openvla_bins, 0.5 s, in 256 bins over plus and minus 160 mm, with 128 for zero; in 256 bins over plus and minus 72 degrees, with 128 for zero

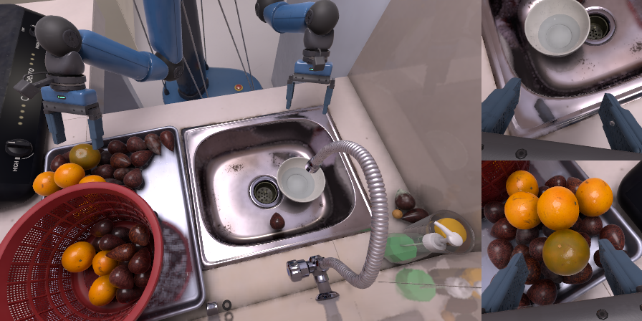R -390 -48 581, -11 90 42, -99 -14 3, 84. L 193 -158 706, -3 86 52, -94 -20 28, 94. Camera 1332, 3 -42 -91

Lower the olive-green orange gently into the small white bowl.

123 156 152 128 128 128 229 128 128 128 128 128 128 254
